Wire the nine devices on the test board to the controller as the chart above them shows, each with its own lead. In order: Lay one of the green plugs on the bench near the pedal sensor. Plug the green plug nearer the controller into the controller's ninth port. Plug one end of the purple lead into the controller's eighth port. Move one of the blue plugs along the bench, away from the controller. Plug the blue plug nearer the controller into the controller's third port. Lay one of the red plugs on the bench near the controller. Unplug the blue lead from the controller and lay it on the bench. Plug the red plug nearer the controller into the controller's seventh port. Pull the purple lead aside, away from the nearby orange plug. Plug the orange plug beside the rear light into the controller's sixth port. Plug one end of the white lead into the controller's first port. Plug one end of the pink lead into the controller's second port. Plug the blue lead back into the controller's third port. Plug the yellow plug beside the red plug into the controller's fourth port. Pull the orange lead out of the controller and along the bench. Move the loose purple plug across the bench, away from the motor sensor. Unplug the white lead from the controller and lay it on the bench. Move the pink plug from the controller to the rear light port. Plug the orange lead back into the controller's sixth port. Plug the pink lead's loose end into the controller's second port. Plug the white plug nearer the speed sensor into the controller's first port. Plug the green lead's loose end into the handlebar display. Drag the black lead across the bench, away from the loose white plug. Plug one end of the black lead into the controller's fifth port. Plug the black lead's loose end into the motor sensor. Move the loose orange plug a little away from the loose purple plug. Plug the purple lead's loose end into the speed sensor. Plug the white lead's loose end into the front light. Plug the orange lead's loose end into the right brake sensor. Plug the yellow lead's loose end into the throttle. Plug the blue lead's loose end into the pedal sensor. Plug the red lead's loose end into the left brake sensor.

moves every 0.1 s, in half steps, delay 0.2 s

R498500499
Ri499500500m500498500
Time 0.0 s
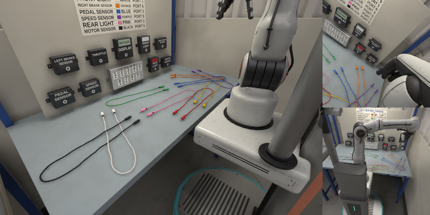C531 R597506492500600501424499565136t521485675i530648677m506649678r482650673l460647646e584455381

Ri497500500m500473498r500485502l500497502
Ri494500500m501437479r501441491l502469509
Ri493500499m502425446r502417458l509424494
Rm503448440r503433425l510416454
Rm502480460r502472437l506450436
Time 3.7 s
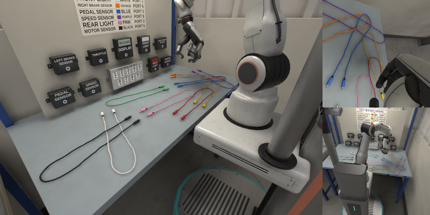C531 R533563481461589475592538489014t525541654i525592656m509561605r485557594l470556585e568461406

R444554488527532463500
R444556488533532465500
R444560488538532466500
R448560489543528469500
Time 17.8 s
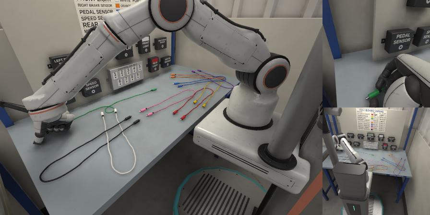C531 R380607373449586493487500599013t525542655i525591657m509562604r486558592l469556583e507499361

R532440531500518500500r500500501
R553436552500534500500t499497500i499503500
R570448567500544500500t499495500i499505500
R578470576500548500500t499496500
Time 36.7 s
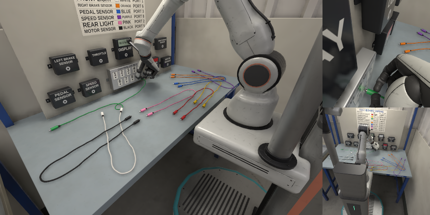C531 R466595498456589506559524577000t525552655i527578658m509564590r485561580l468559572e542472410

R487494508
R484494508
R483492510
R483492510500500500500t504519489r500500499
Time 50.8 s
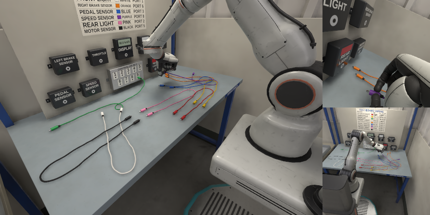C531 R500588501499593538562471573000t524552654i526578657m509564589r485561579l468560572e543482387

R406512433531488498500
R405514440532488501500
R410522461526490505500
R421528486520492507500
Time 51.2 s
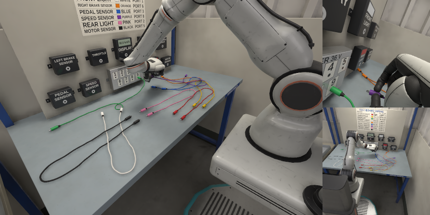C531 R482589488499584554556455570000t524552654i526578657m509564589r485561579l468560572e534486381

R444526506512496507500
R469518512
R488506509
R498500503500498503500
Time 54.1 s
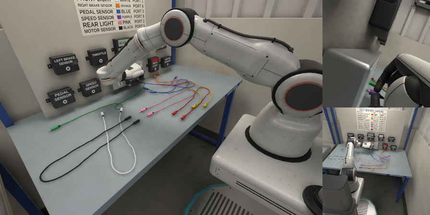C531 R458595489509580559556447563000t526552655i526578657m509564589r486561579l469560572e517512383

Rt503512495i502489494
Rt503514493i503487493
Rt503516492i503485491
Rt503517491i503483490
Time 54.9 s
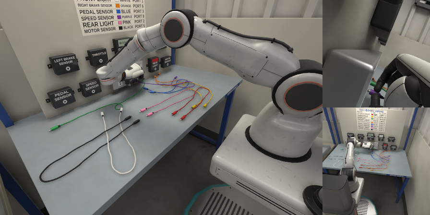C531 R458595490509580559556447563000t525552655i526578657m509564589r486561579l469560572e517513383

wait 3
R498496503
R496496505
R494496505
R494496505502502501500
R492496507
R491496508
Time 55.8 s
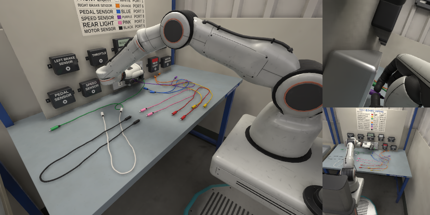C531 R457595490509580559556447563000t525552654i526578657m509564589r486561579l469560572e517513383

R491496508
R488496509502500501500
R491498508502502501500
R490498507
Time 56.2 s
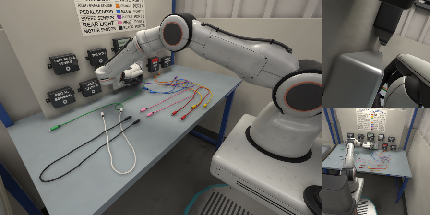C531 R456595491509580559557447563000t524552654i526578657m509564589r486561579l469560572e516515384

R488498509t503519490i504481488
hold
R492498507
R498496503
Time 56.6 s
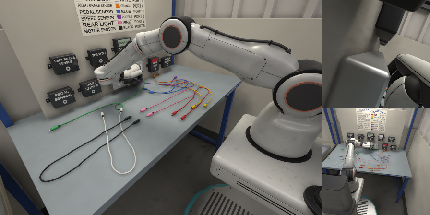C531 R456595491509580560558447561000t522553654i526578657m509564589r486561579l469560572e515517384

R500496503500498500500
R502496501
hold
hold
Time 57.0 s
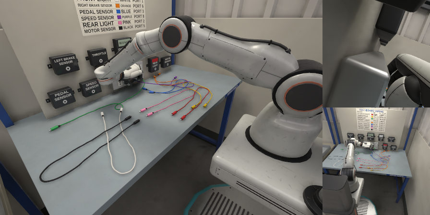C531 R456595491509580560558447562000t522553654i526578657m509564589r486561579l469560572e516516384

Rt504517491i503482489
R502496501498498499500t504514493i503485491
R503496500t503512494i502487492
Rt502510495i500488493
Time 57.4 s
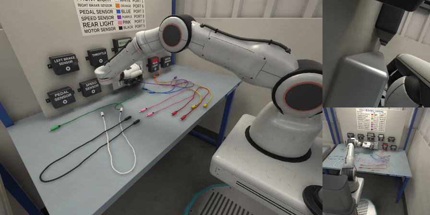C531 R456595491509580560558447562000t523553654i528578657m509564589r486561579l469560572e516516384

Rt502509495i499489494
R501498498t502508496i500490495
Ri500491495
Rt502506497i501493496
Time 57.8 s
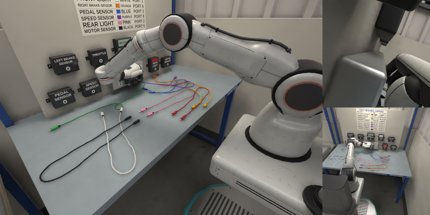C531 R456594491509580559557447563000t523552654i527578657m509564589r486561579l469560572e516515384

Rt502504498i501496497
Rt502503499i501496498m500500501r500500501l501499501
Rt501503499m500500502r500499502
Rl501499502
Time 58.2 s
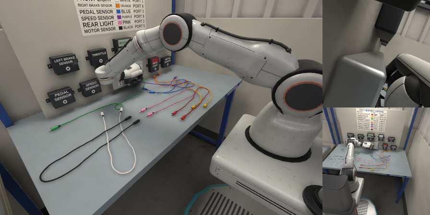C531 R456594491509580559557447563000t523552654i526578657m509564590r486561580l469559573e516515384

Rm500500502
R504498498
hold
Rm500499501r500500501
Rt500504498
Rt501505498i501495498m500500499r500500499l500500499
Rt500503498i500496498l500500499
Rt500501500i500499500m500501500r500500499l501500500
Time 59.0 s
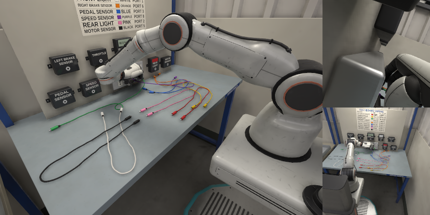C531 R456594491509580559557447563000t524552654i526578657m509563592r486560582l469559574e516515384

Rt500499500i500501500m500500501r500500501l500500501
Rt500498500i500502500
Rt500497500i500502500
Rt500497500i500503500
Rt500494500i499508500m500500503r500499503l501500502
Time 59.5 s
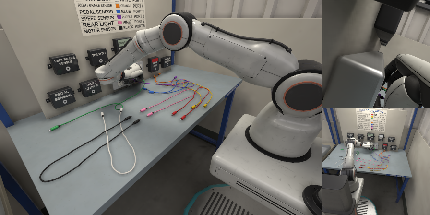C531 R456594491509580559557447563000t524550655i526580657m509563592r486560582l469559574e516515384

Rt501497500i499507499m500499508l501498504
Rm500500508r500496505l501499503
Rm500499508r500497505l501497505
R502494497r500498505l501498504
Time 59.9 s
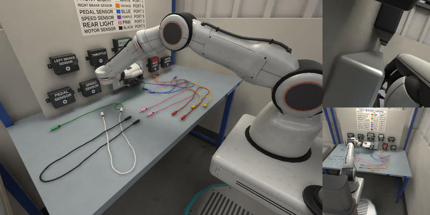C531 R456594491509580559557447563008t524545654i525587657m509563596r486559584l469558576e516515384

R501484488m500500503l501498504
R501474478t500498500i500501500m500500502r500500503l501500503
R504466471
R503464472500500500500r500501502l500501502
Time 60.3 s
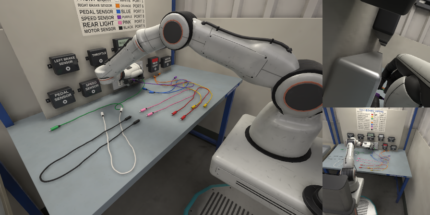C531 R456593490509580559557447563008t525545655i525588656m509562604r486556590l470555582e516513383

R499468482r500501502
hold
hold
R502502501
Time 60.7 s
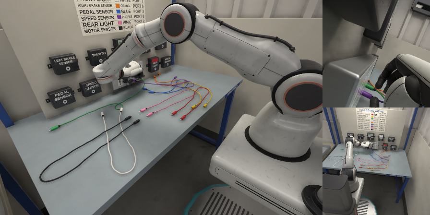C531 R457589485510579561556445562011t525543655i525589657m509562605r486557593l470555584e517508380

hold
hold
R504500501
hold
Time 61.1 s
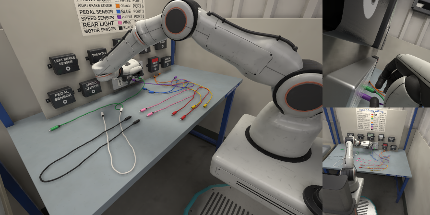C531 R456587484508580560556447563011t524543655i525589657m509562605r486557594l470556585e518507380

hold
hold
R510482490497502498500t500498500i499503500
R520466480490500497500
R529454474470500497500t500498500
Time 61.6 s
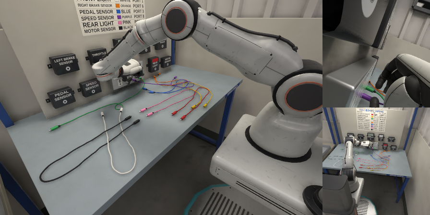C531 R456587485508580560556447563011t524543655i525589657m509562605r486557594l470556585e518507380

R536456475448498496500
R535462479438494499500
R533470482436488505500
R530476487439482512500
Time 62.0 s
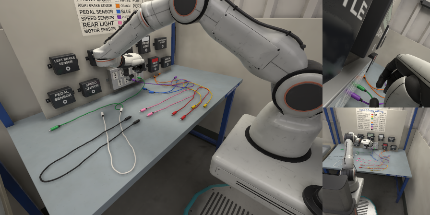C531 R462580479510590542554460574014t524541654i524592657m509562605r486557594l470556585e525494378

R528478489442478514500
R528482489449474519500
R527486490451472526500
R529490491456470529500
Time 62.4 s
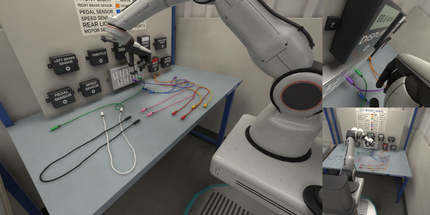C531 R467576473501600499545500589015t524541655i524592657m509562605r486557594l470556585e536484382

R526494492463470533500
R525494493471470536500
R523496492477472538500
R523500492483476540500
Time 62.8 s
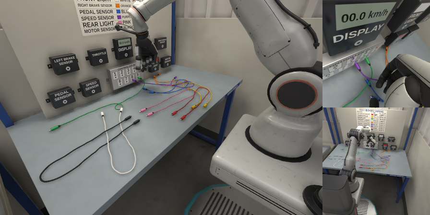C531 R471574469486593466520537591014t524541655i524592657m509562605r486557594l470556585e548478386

R524504491487478540500
R523506492495482541500
R520506493500488540500
R522510491504492538500
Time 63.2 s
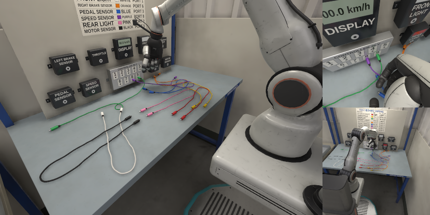C531 R475573466470581449488550586014t524541655i524592657m509562605r486557594l470556585e558474388

R519512491508494536500
R519514491513498530500
R519516491517504525500
R517518490519506521500
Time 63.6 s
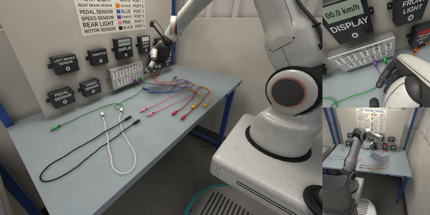C531 R478574465452572449466538586014t524541655i524592657m509562605r486557594l470556585e567471387

R516520492521506515500
R515524494523508509500
R513524492524510505500
R512526491524510498500
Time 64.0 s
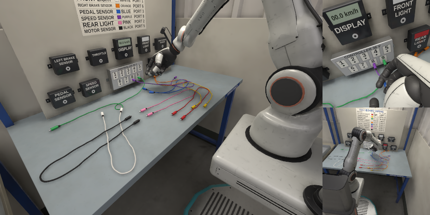C531 R480578465442571460464521591014t524541655i524592657m509562605r486557594l470556585e569468385

R510530493522510494500
R509534494520508490500
R511542496519506484500
R510550497513506482500
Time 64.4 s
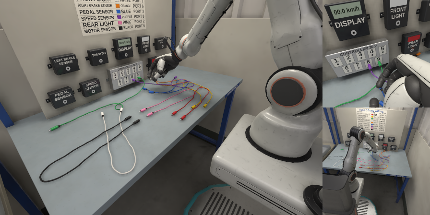C531 R482584465439576478471505595014t524541655i524592657m509562605r486557594l470556585e570466381

R510558497506504482500
R504552498501502488500
R503540500499502494500
R503522500
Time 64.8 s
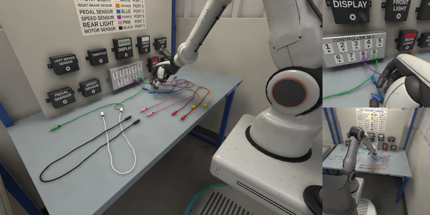C531 R485595465449585488474499597015t524541655i524592657m509562605r486557594l470556585e566468382

R501506498498500499500
hold
hold
R496508515502496501500
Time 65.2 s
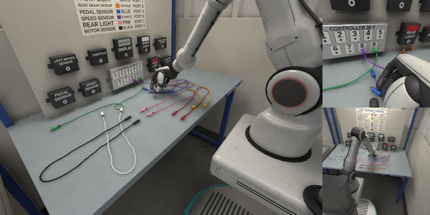C531 R485601465451586487475501597015t524541655i524592657m509562605r486557594l470556585e564470385

R494518528502492504500
R499520522
R501512508
R500506500
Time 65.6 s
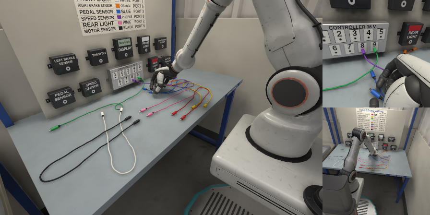C531 R484603468451586486472500596014t524541655i524592657m509562605r486557594l470556585e563473388

R500506500
hold
R500500500
R501500498
